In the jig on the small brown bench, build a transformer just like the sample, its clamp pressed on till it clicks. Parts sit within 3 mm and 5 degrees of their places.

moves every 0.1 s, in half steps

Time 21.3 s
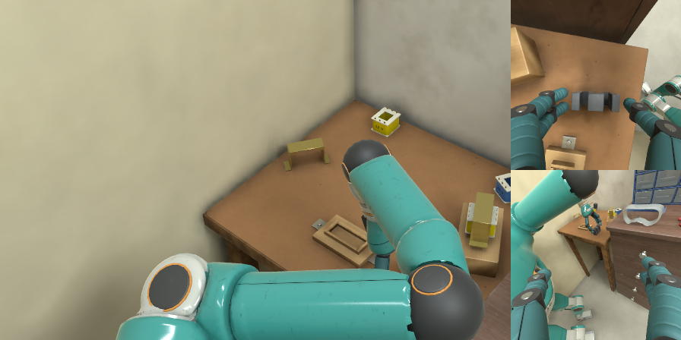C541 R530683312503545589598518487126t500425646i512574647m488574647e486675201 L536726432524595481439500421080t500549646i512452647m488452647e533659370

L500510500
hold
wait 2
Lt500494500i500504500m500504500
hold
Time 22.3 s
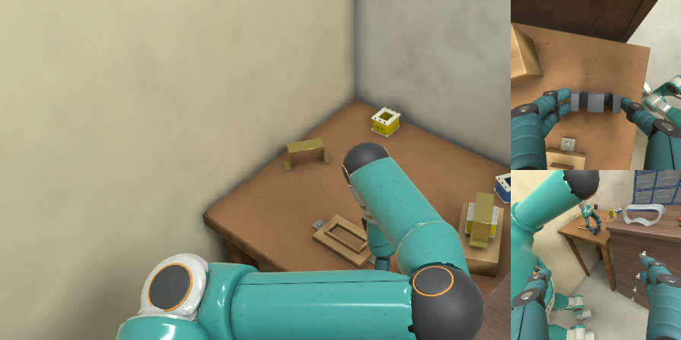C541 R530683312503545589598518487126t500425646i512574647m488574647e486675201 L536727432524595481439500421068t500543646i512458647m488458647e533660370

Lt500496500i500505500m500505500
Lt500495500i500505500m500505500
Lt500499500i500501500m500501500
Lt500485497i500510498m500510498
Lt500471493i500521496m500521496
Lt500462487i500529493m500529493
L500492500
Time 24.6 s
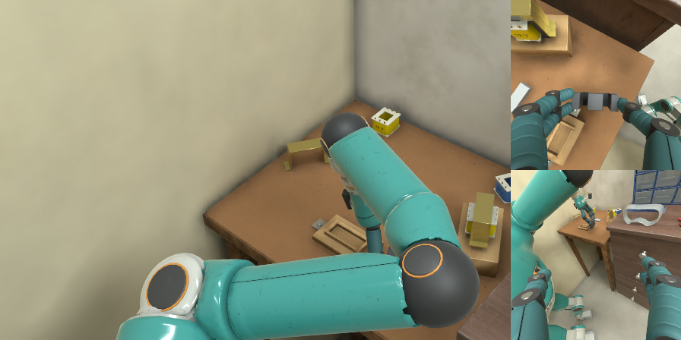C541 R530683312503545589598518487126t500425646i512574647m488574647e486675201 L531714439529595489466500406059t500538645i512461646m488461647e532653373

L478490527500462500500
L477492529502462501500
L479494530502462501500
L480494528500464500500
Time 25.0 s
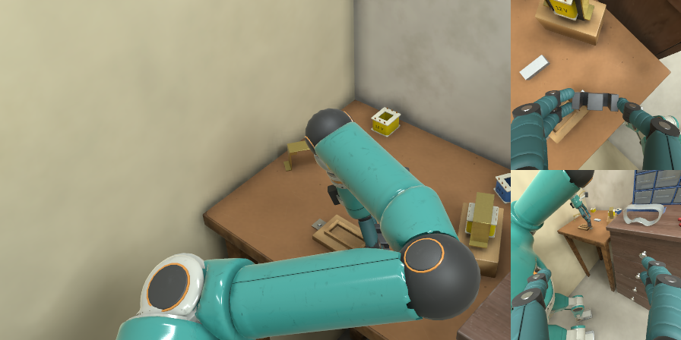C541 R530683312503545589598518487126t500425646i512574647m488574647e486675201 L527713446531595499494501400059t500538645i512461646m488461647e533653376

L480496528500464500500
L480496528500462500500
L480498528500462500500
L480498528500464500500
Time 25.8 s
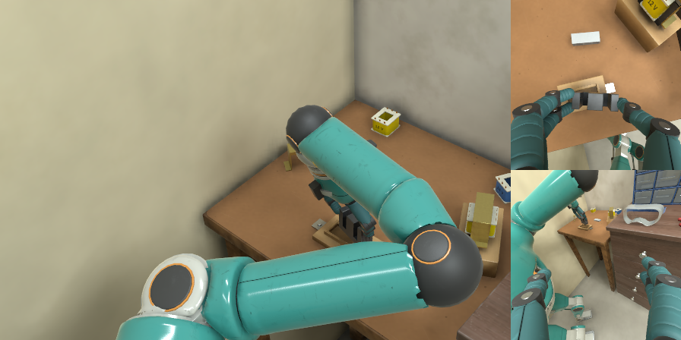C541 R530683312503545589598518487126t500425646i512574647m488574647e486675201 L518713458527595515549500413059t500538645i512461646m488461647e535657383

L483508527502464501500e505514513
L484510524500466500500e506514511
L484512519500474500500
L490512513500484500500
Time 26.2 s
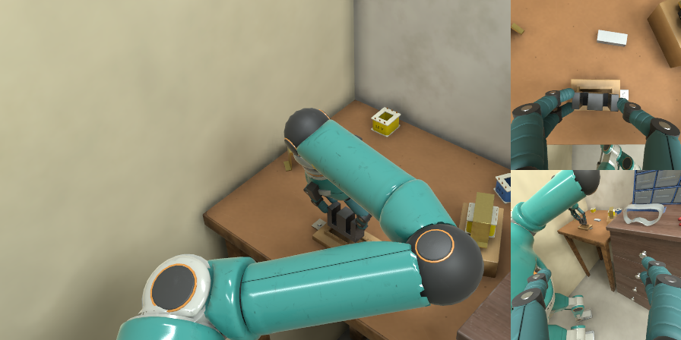C541 R530683312503545589598518487126t500425646i512574647m488574647e486675201 L514716464522595522569500428059t500538645i512461646m488461647e537660386

L495510506500490500500
hold
hold
hold
hold
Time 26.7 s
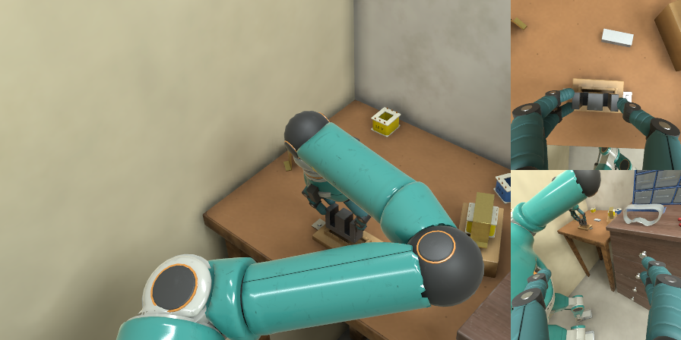C541 R530683312503545589598518487126t500425646i512574647m488574647e486675201 L514717465521595522572500430059t500538645i512461646m488461647e537662386

L502500496503500499500
L503504495506500496500
L503506495507500494500
L503508495507500494500
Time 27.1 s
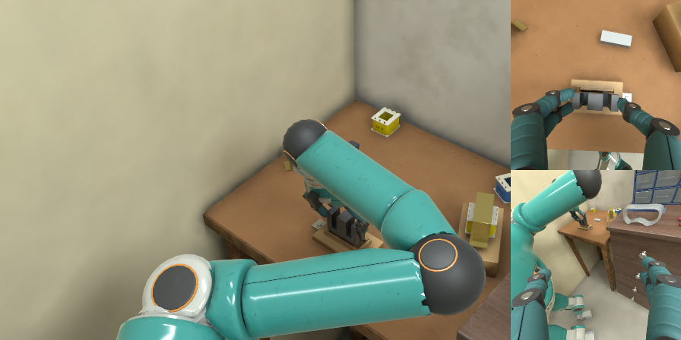C541 R530683312503545589598518487126t500425646i512574647m488574647e486675201 L514718464524594526572501430059t500538645i512461646m488461647e537663384

L502512496
L501512498
L501510498
L498508499
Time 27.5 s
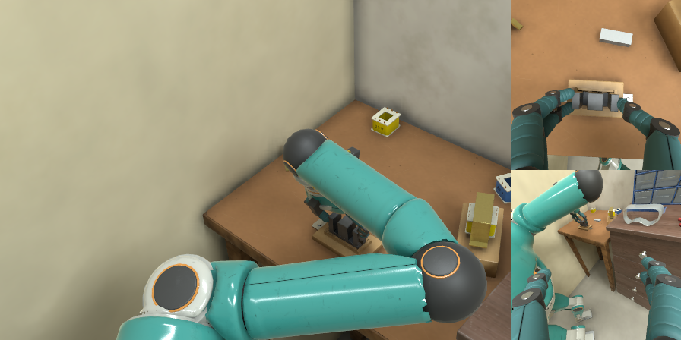C541 R530683312503545589598518487126t500425646i512574647m488574647e486675201 L515721464525593528572502430059t500538645i512461646m488461647e537665383

L498504499
hold
hold
L498504499t500480496i500516498m500516498
L498504499500500500500t500499500i500500501m500500501
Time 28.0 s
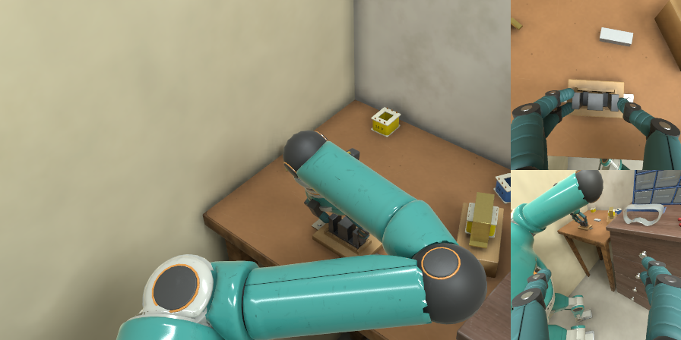C541 R530683312503545589598518487126t500425646i512574647m488574647e486675201 L515722464525593528571502430060t500538645i512461647m488461647e538666383

L498502499t500501500i500499500m500499500
Lt500502500i500498500m500497500
Lt500503500i500497500m500497500
Lt500507500i500494500m500494500
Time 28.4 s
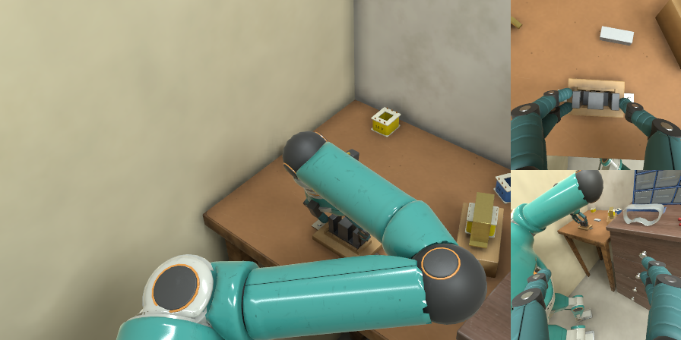C541 R530683312503545589598518487126t500425646i512574647m488574647e486675201 L515722464525593528572502430067t500542645i512458647m488458647e538666383

Li500495500m500496500
Lt500504500i500498500
Lt500501500
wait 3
L500488500
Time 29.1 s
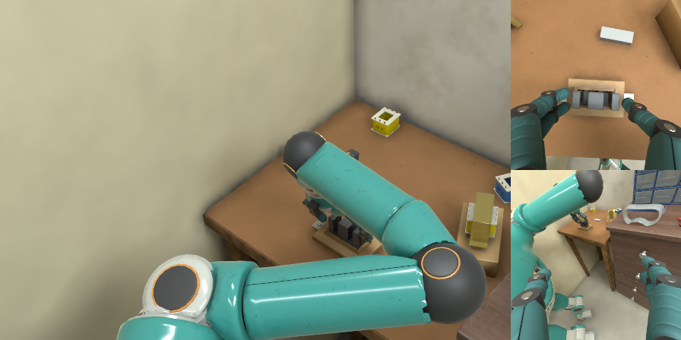C541 R530683312503545589598518487126t500425646i512574647m488574647e486675201 L515722464525593528572502430075t500547645i512455647m488455647e538666383

L503474504t500495501i500504500m500504500
L509462519501500498500t500495501
L514458542504500497500t500495500i500505500m500505500
L523468568504500495500t500496500i500505500m500505500
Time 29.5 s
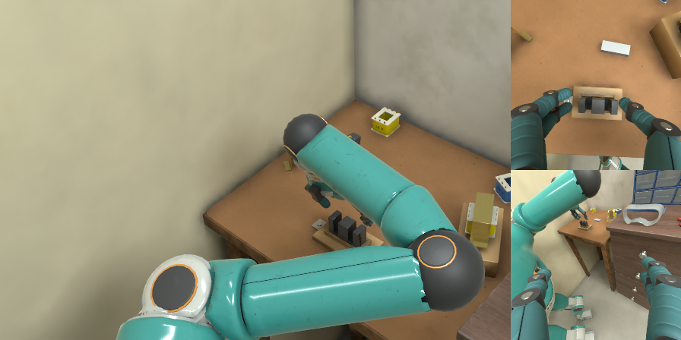C541 R530683312503545589598518487126t500425646i512574647m488574647e486675201 L516715468526592529572502430067t500542646i512458647m488458647e537661386

L530482587505500494500t500496500i500505500m500505500
L535492596505500494500t500492499i500506499m500506499e497494576
L536496597506500492500t500498500i500502500m500502500e495494573
L534498598506500492500
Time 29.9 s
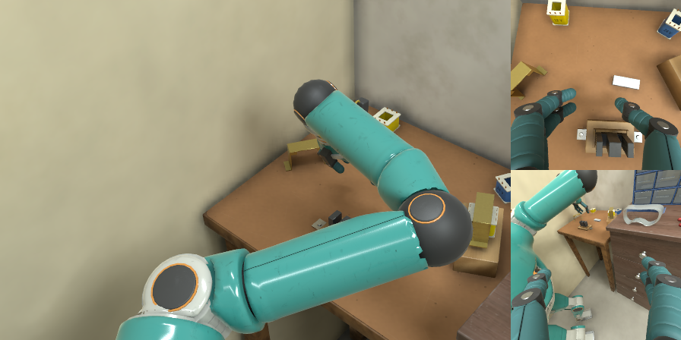C541 R530682312504545589598517487126t500425646i512574647m488574647e486675201 L524712488530590532571501430055t500536645i512464646m488464646e536660402

L534500598508500493500t500502500i500499500
L534500598508500493500
L535502596506500492500
L534504598508498493500
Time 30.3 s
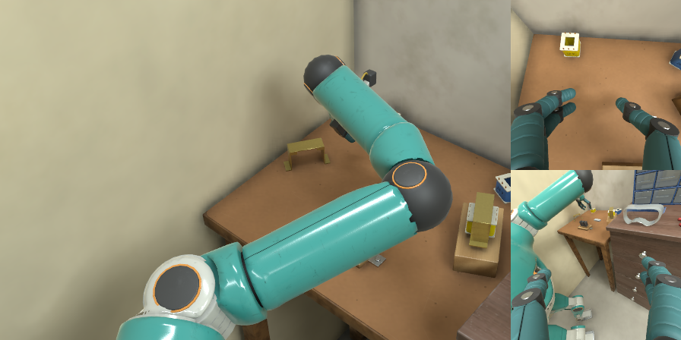C541 R530683312503545589598518487126t500425646i512574647m488574647e486675201 L530712507533588535571500430058t500538645i512463647m488463647e534662418

L535506598509498491500
L536508597507500490500e470514572
L533510595508500493500e466514572
L531512590508500493500
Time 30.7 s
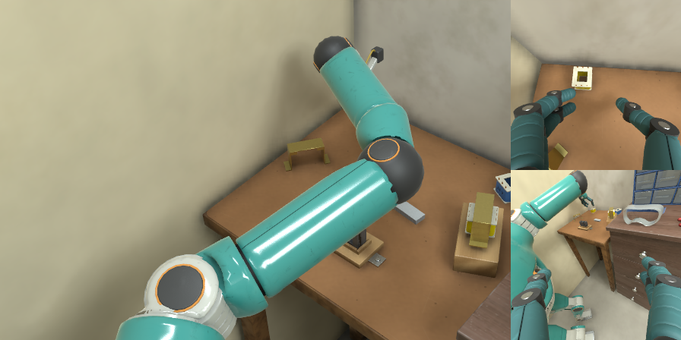C541 R530683312504545589598517487126t500425646i512574647m488574647e486675201 L539713531538584539571500430058t500538645i512463647m488463647e527665435

L528516577506500492500
L519516553
L511518529504498497500
L506510511
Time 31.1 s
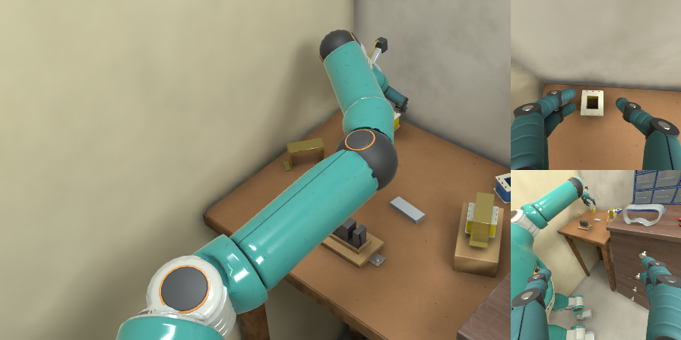C541 R530683312504545589598517487126t500425646i512574647m488574647e486675201 L543717543541582541571499430058t500538645i512463647m488463647e521670444

hold
L500500500
hold
L500502500
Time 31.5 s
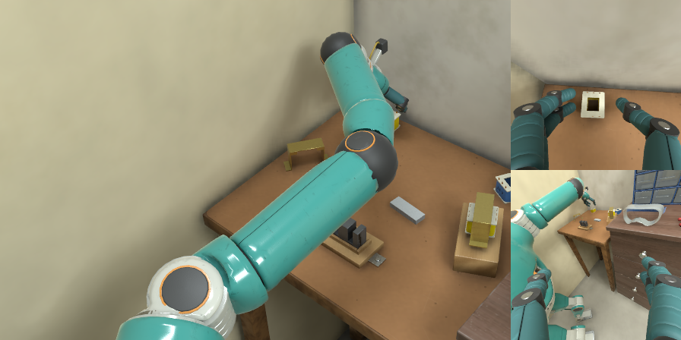C541 R530683312503545589598518487126t500425646i512574647m488574647e486675201 L543718543541581542572500430058t500538645i512463647m488463647e521671445

L499510502
L496520503
L496534505
L496544503
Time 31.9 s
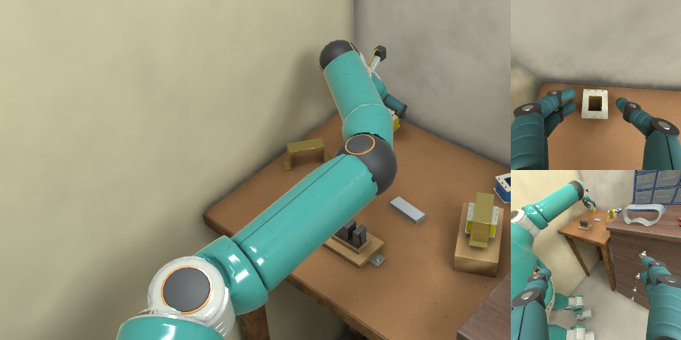C541 R530683312503545589598517487126t500425646i512574647m488574647e486675201 L542723544541581542572500430058t500538645i512463647m488463647e521673445

L499542502
L500536500
L500526500e500508500
L500516500e499504502
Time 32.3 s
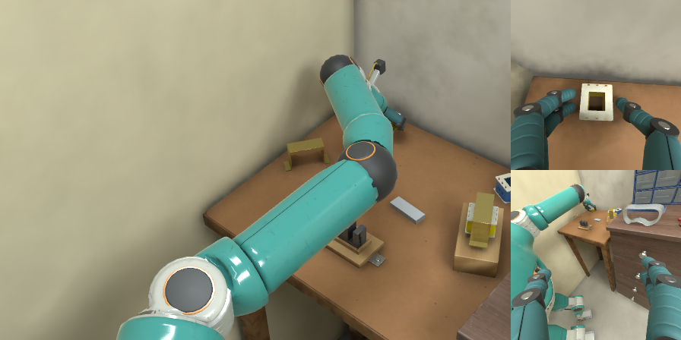C541 R530683312503545589598518487126t500425646i512574647m488574647e486675201 L542730544541581542572500430058t500538645i512463647m488463647e522677446

L500508500e500502500
Le501502498
hold
hold
Lt500496500i500504500m500504500
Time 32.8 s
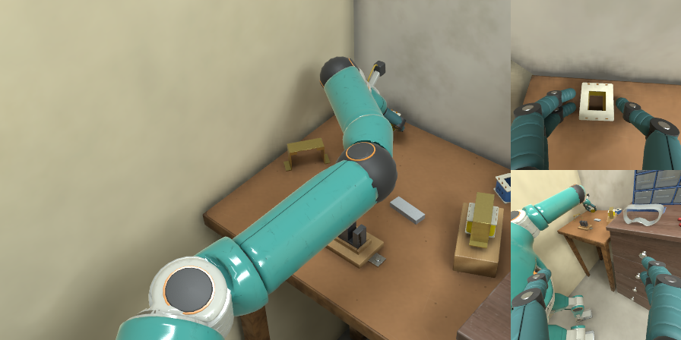C541 R530683312503545589598517487126t500425646i512574647m488574647e486675201 L542731544541581542572500430058t500538645i512463647m488463647e522677446

Lt500495500i500505500m500505500
Lt500495500i500505500m500505500
Lt500495500i500505500m500505500
Lt500495500i500505500m500505500
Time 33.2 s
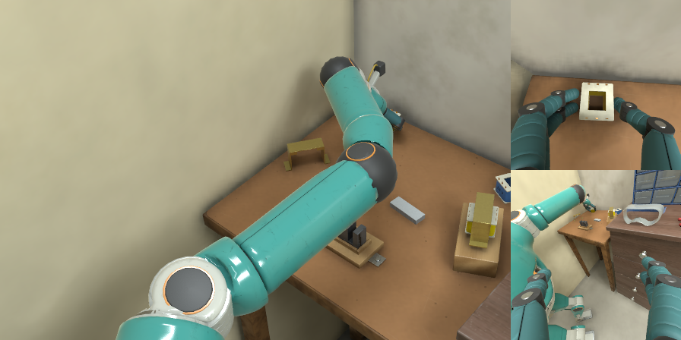C541 R530683312503545589598518487126t500425646i512574647m488574647e486675201 L542731544541581542572500430047t500532646i512469647m488467647e522677446

Lt500495500i500505500m500506500
Lt500498500i500505500m500506500
Lt500501500i500505500m500506500
Li500500499m500506500
Li500499500m500506500
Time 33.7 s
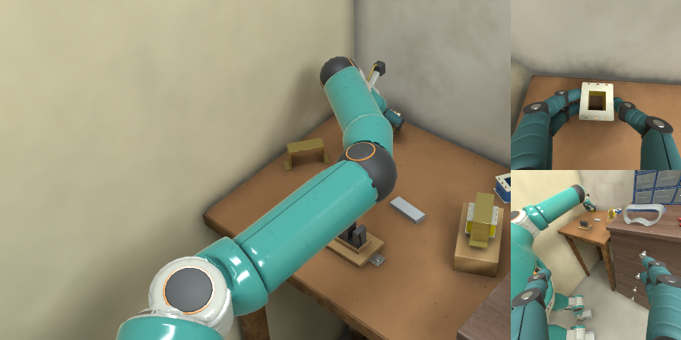C541 R530683312503545589598518487126t500425646i512574647m488574647e486675201 L542731544541581542572500430041t500531646i512473647m488473647e522677446

Lt500498500i500501500m500502500
Lt500485496i500512498m500511497
Lt500471489i500522493m500521492
Lt500469486i500524491m500525490
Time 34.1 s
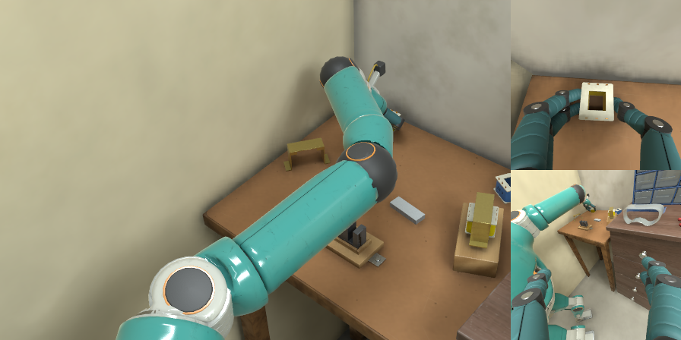C541 R530683312503545589598518487126t500425646i512574647m488574647e486675201 L542731544541581542572500430038t500529645i512474647m488474647e522677446

L500498500t500475491i500520494m500520493
L500488500
L500478500
L500472500
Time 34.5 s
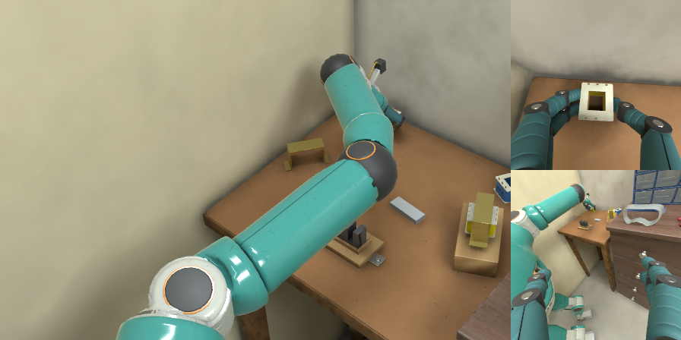C541 R530683312503545589598518487126t500425646i512574647m488574647e486675201 L543729544541581542572500430037t500528645i512474646m488474647e522676445

L497472501
L497482501t500473489i500523492m500523492
L500492500t500469487i500525491m500526491
Lt500466485i500528489m500528489
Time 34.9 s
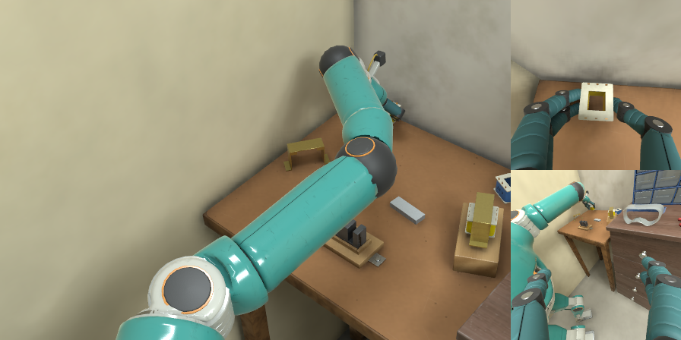C541 R530683312503545589598518487126t500425646i512574647m488574647e486675201 L542725544541581542572500430036t500528645i512474646m488474647e521674445

hold
L499498497
L495494491
L491490478
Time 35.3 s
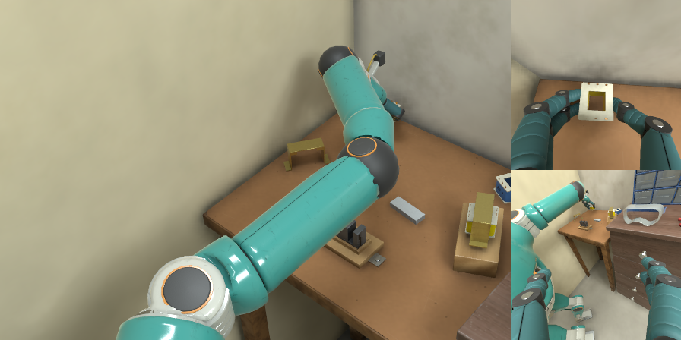C541 R530683312503545589598518487126t500425646i512574647m488574647e486675201 L542724543541581542572500430036t500528645i512474646m488474647e522674445

L481490456e526478459
L472492434e534470441
L463494419
L460498411
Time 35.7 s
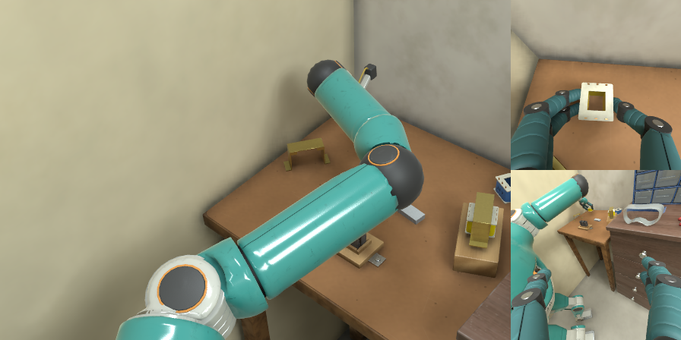C541 R530683312503545589598518487126t500425646i512574647m488574647e486675201 L535722528541581542572500431036t500528645i512474646m488474647e529669433

L459502408499500502500
L459506408
L461512413
L464520421e517492450
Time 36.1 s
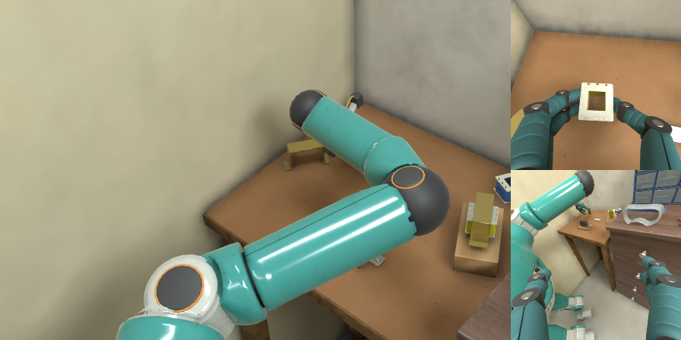C541 R530683312503545589598518487126t500425646i512574647m488574647e486675201 L528723511541581543572500431036t500528645i512474646m488474647e534667419

L476524442
L486526465
L493522486
L497518496
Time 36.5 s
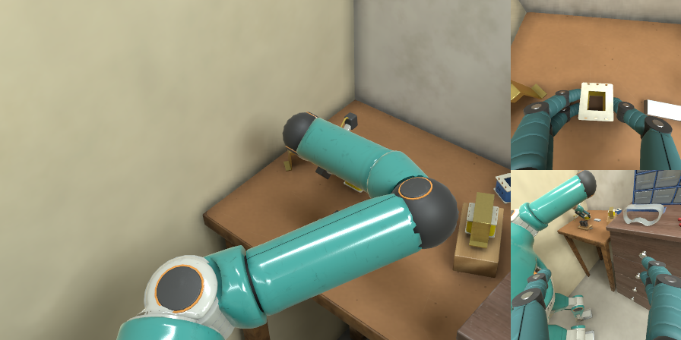C541 R530683312503545589598518487126t500425646i512574647m488574647e486675201 L524729502541581542572500430036t500528645i512474646m488474647e536667414

L498514499
L498512499
hold
hold
L500506500
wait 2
L500504500
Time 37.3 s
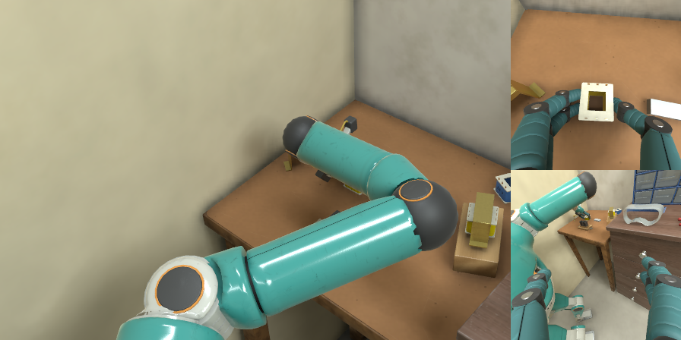C541 R530683312503545589598518487126t500425646i512574647m488574647e486675201 L524730502541581542572500430036t500528645i512475646m488474646e536669414

Lt500474490i500521493m500521493
L500502500t500491497i500508498m500508498
Lt500501500i500499500m500499500
Lt500502500i500498500m500498500
Lt500502500i500497500m500497500
Lt500503500i500496500m500496500
Lt500506500i500494500m500492500
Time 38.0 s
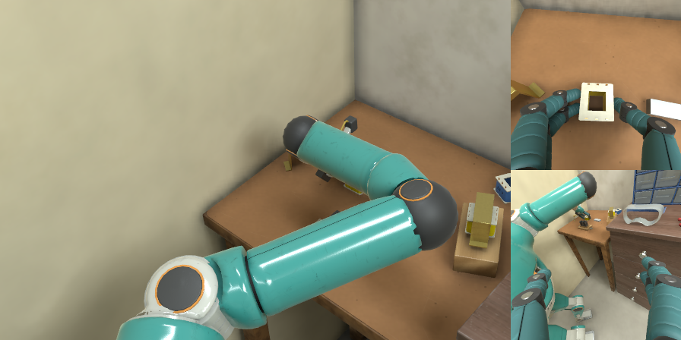C541 R530683312503545589598518487126t500425646i512574647m488574647e486675201 L524730502541581542572500430044t500532645i512470646m488472646e536668414

Lt500505500m500491500
Lt500502500m500490500
Lt500500501m500492501
L500500500i500499500m500493501
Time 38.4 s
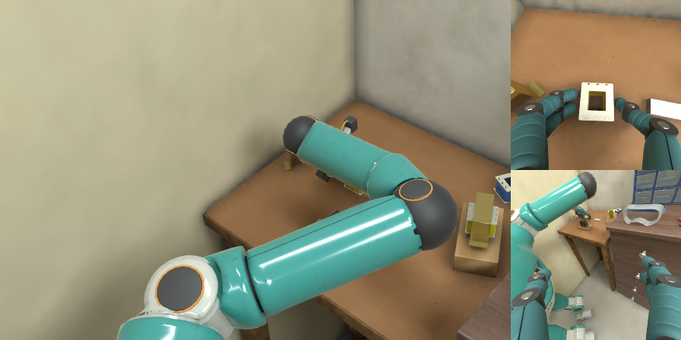C541 R530683312503545589598518487126t500425646i512574647m488574647e486675201 L524730502541581542572500430053t500536645i512466646m488465646e536668414

L500490500
L499478502500498500500t500505500i500495500m500491500
L500462500500494500500m500497500
L501456498497488501500m500501500
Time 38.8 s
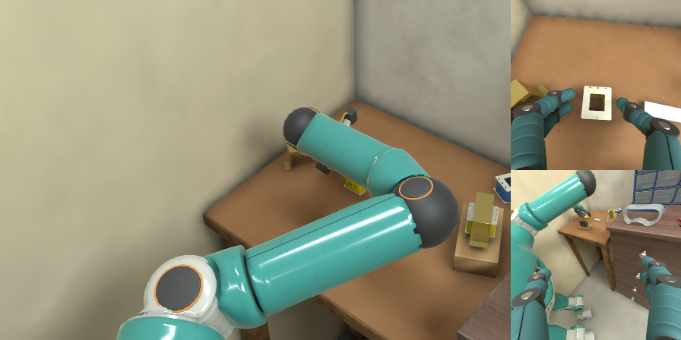C541 R530683312503545589598518487126t500425646i512574647m488574647e486675201 L524725502539581543574500433062t500539646i512463646m488458647e536666413

L503468499496476503500
L504484502496468505500
L504492500494464504500
L504494500494464504500m500501500
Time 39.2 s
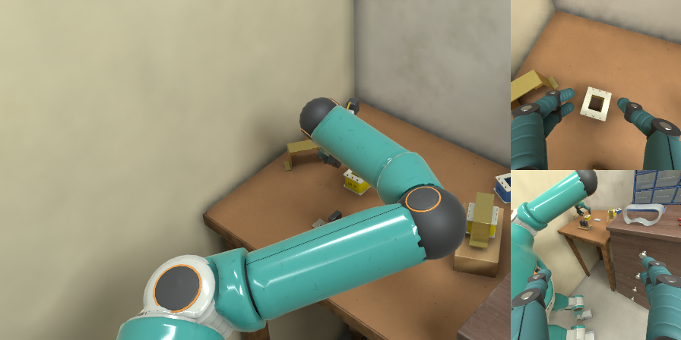C541 R530683312503545589598518487126t500425646i512574647m488574647e486675201 L524721502526584548588499453062t500540645i512462646m488460647e537664407

L504496500494466504500
L502498501495464502500
L504498502495464502500
L502498501495464502500
